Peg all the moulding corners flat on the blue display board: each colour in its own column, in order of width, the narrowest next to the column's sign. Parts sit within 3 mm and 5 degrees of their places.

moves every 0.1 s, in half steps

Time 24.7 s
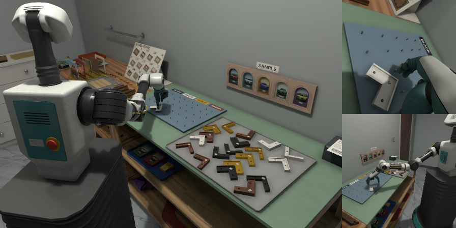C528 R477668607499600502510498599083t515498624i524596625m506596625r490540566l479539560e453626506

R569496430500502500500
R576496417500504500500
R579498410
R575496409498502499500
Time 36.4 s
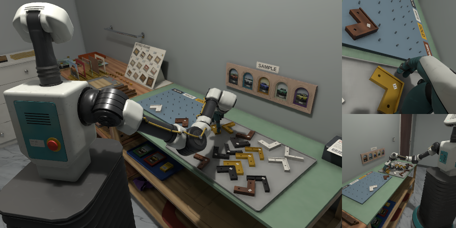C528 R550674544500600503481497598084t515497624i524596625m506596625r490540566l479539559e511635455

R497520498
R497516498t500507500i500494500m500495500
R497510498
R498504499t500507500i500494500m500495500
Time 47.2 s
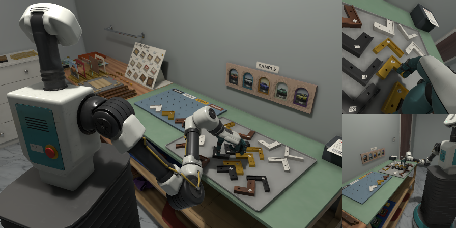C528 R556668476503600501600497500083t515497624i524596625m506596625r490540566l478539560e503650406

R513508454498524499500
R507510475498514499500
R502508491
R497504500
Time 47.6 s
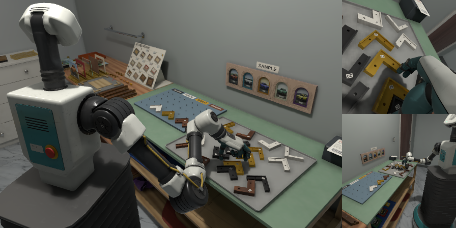C528 R558671471503600500600497491083t515497624i524596625m506596625r490540566l478539560e505648400

hold
hold
hold
R498506496
R498516493499502502500
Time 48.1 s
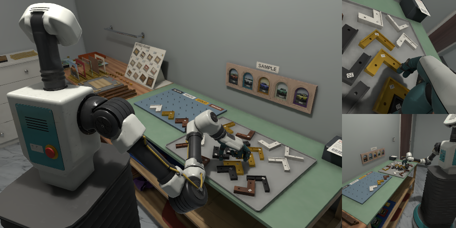C528 R558672471503600500600497492083t515497624i524596625m506596625r490540566l478539560e505648400

R498522496
R498522499500500500500
R497520500
R497516500t500505500i500495500m500494500
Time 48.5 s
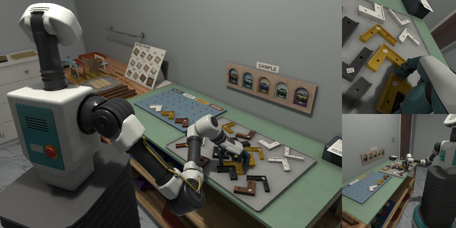C528 R558677470503600499600497491083t515497624i524596625m506596625r490540566l478539560e502650400

R497510500
R498504499t500505500i500495500m500494500
Rt500505500i500494500m500495500
Rt499500500m500500501
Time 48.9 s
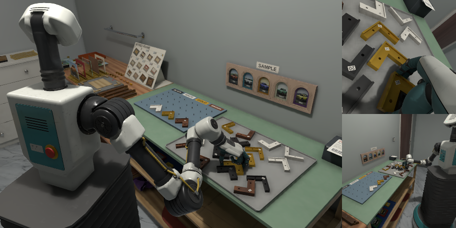C528 R558678470503600499600497491072t515502624i524590625m506590625r490540566l478539560e501650400

R497498500t500506500i500497500m500497500
Rt501521499i499492500m500491499r500500498l501500498
Rt502534497i499486500m500485498r500500497
Rt502537495i499482499m500483497r500500497l501500497
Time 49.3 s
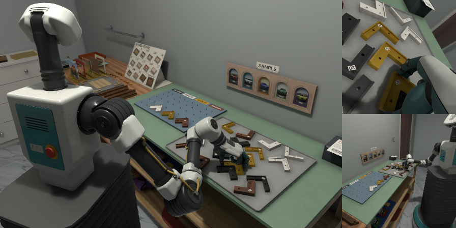C528 R558679470503600499600497491069t515505624i524589625m506589625r490540564l479539558e501651400

Rt502538495i499480499m500481497r500500497
Rr500500497l501500497
Rr500500497
R499490502t503538494m499481497r500500497l500500498
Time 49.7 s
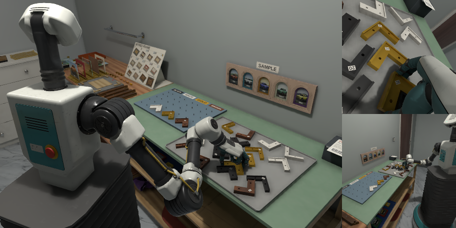C528 R558678470503600499600497491069t515504625i524588625m507588625r490540560l479539555e501650400

R497478500i498481499r500501497l500500498
R497460500
R498442499r499501498l500501498
R500444500
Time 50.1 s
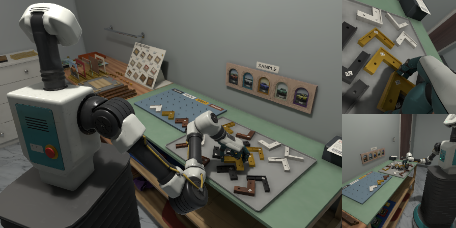C528 R558670470503600500600497491069t515505625i524588625m506588625r490541557l479540552e505647399

R498466499
R497490500r500501499l500501499
hold
hold
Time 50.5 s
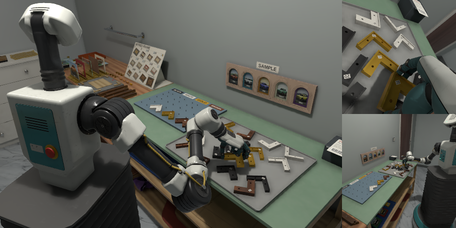C528 R558668470503600499600497491069t515505625i524588625m506588625r490542556l478541551e508645399

R497496500r500502499 B500500501
B504502508
B511504522
B520508539
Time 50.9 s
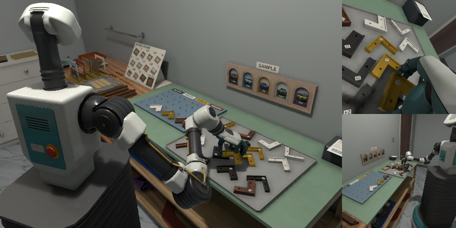C528 R556668478503600500600497495069t515505625i524588625m506588625r490543556l478541551e508645404

B527511554
B532514564
B534516570
B536517573
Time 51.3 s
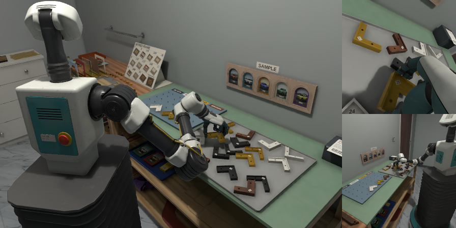C528 R543668520503600500599497514069t515505625i524588625m506588625r490543556l478541551e510646435

B535516572
B532514565
B527512555
B520509541
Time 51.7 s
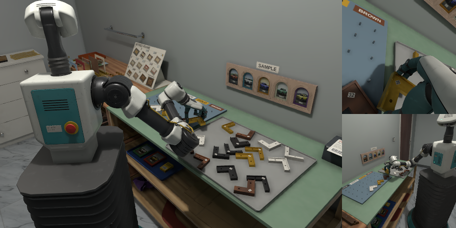C528 R523668557503600500595497531069t515505625i524588625m506588625r490543556l478541551e506645469

B512505526
hold
hold
hold
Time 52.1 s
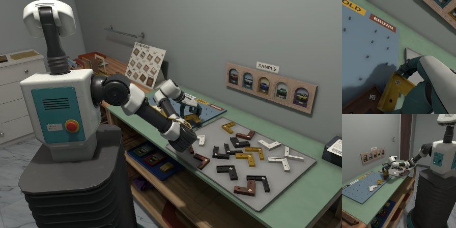C528 R519668561503600501594497534069t515505625i524588625m506588625r490543556l478541551e504645476

hold
hold
hold
hold
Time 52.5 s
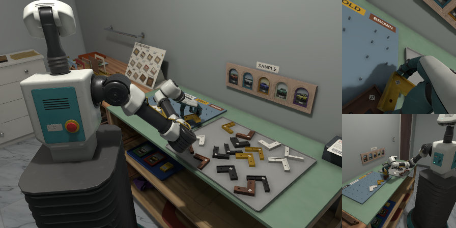C528 R519668562503600501594497534069t515505625i524588625m506588625r490543556l478541551e504645476

hold
R501496518500508500500
R500496543500518500500
R488498571500526500500
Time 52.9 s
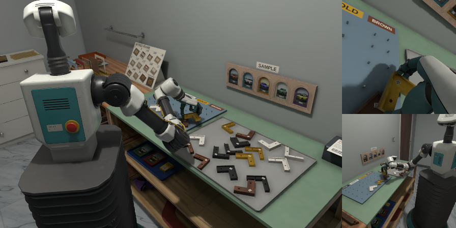C528 R520668567502600500597498526069t515505625i524588625m506588625r490543556l478541551e497650483

R473498591500532500500
R457498598501534498500
R446496597501532498500
R437496588501530498500
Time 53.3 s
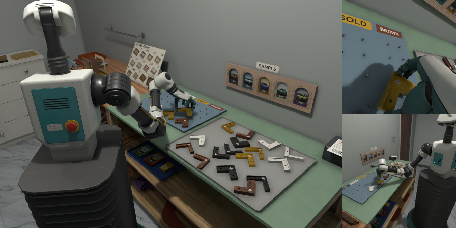C528 R511668587502600500600498504069t515505625i524588625m506588625r490543556l478541551e473653510

R435496581501528498500
R442502566501522498500
R454508550501516498500
R475510526
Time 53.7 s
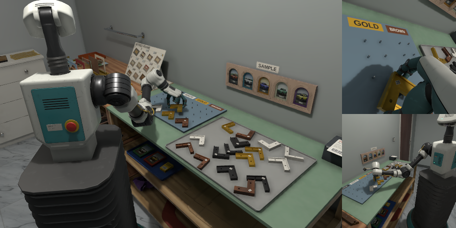C528 R500670600503600500599497489069t515505625i524588625m506588625r490543556l478541551e458645526

R492508507
hold
hold
hold
hold
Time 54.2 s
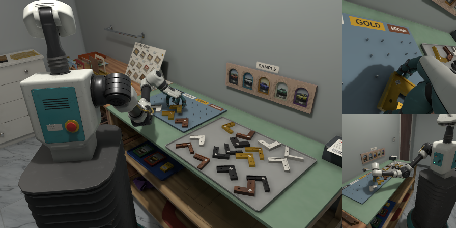C528 R500671600503600500599497489069t515505625i524588625m506588625r490543556l478541551e457644527

R497504498
R495512496
R496514495499500502500
R498512496
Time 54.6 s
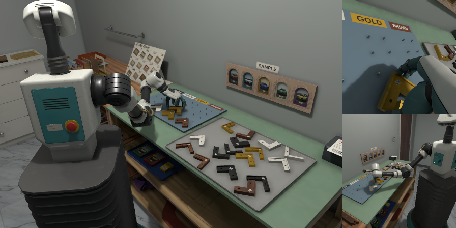C528 R500674600502600500599498489069t515505625i524588625m506588625r490543556l478541551e457645526

R500512497
R498514499
R497510498
hold
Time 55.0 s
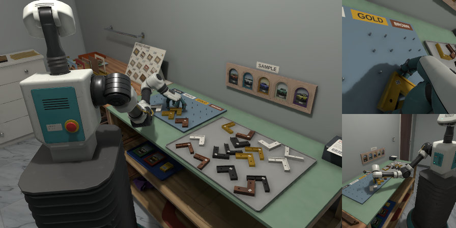C528 R500676600502600500599498489069t516505625i524588625m506588625r490543556l478541551e457645526

hold
hold
R498504499
R498508499
R498510499
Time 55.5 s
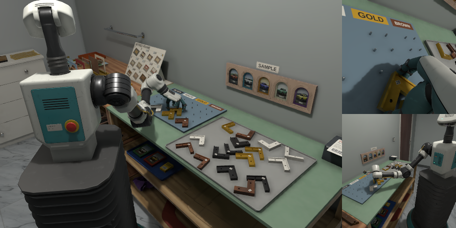C528 R500677600502600500599498489069t515505625i524588625m506588625r490543556l478541551e457645526

R497512498
hold
hold
R497506498t501519499i500490500m500490499
R498500496t501500500i500500501m500499500
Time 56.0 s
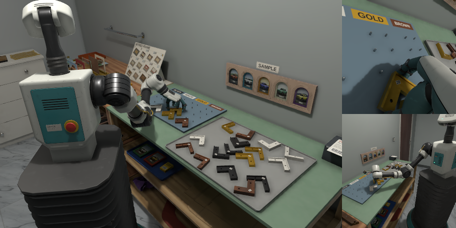C528 R500677600503600500599497489069t515504624i524589625m506589625r490543556l478541551e457645526

Rt500498500i500502500m500502500
R497500498t500497500i500504500m500504500
R497496498t500494500i500507499m500507500r500499502l500499501
R497492498i500505500r500496504l500499504
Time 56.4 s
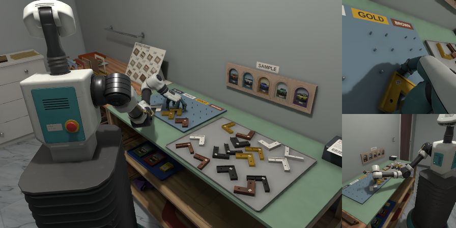C528 R500677600502600500599498489078t515500624i524594625m506593625r490543556l478541551e457646526

R497480498t499495500m500503500r500499505l500499503
R498466499t499500500r500499503l501499505
R498456499r500501504l501499504
R500454497t500502500l501499504
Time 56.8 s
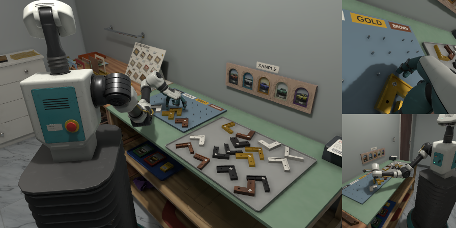C528 R500672600502600500599498489084t515497624i524596625m506596625r490541562l478539557e457645527

R500466497r500500503l500500502
hold
Rr500500502l500500501
Rr500499501
Rr500499501
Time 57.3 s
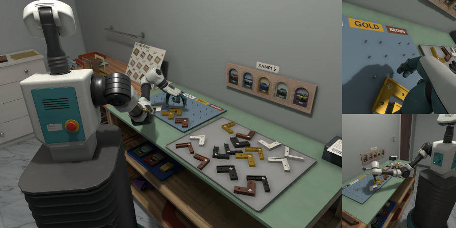C528 R500668600502600499599498489083t515498624i524596625m506596625r490541565l478539560e458644527

B497498498
B490492493
B480485487
B472479482
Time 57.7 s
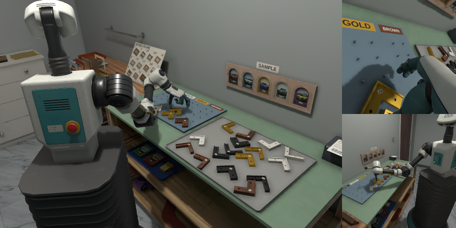C528 R507668593503600499599497486083t515498624i524596625m506596625r490540566l478539560e462644523

B467476479
B469478480
B475482484
B487490491
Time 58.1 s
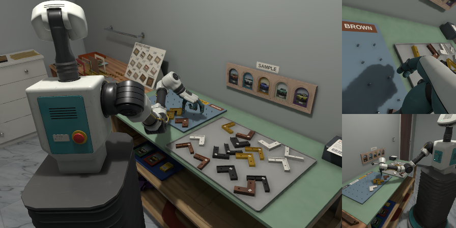C528 R524668574502600500598498481083t515498624i524596625m506596625r490540566l478539560e475644507

hold
hold
hold
hold
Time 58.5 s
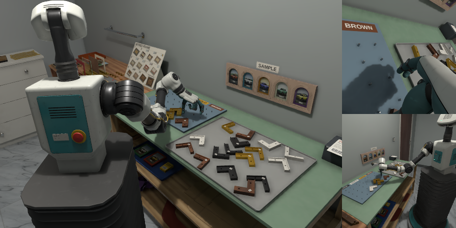C528 R523668576502600499598497481083t515498624i524596625m506596625r490540566l478539560e475644506

hold
hold
hold
hold
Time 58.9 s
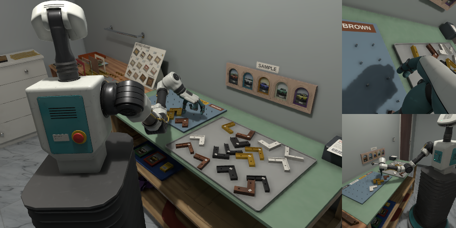C528 R524668575502600499598498481083t515498624i524596625m506596625r490540566l478539560e476644506

hold
hold
R523496487500506500500
R549496475500512500500
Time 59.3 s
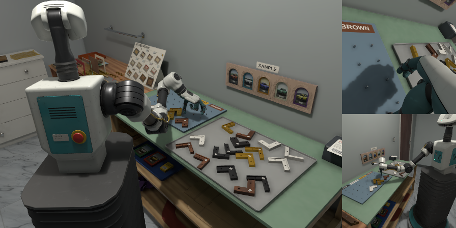C528 R526668574502600499598498479083t515498624i524596625m506596625r490540566l478539560e477644506

R580496461500520500500
R595496452500524500500
R603496445500528500500
R602496440501528498500
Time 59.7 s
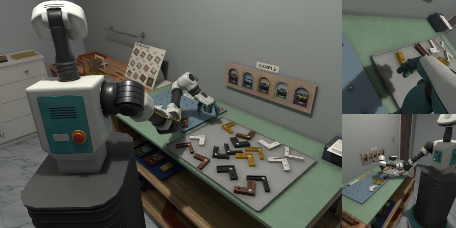C528 R546668564502600499593498462083t515498624i524596625m506596625r490540566l478539560e490642503

R600494435501526498500
R597494433500526500500
R595494429500528500500
R592496427498528499500
